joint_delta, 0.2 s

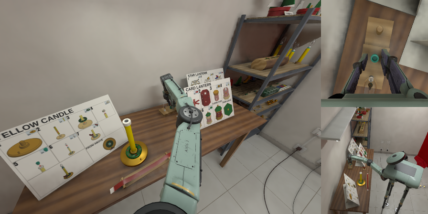R joints 24 93 -85 42 74 -89 -115, 966 -91 834, 19 -21 -96, -74 -67 0, 36. Torso joints 597. Base. Camera 244 0 1342, 81 0 -59, 0 -100 0

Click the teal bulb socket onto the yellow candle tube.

R503496492505504508504500
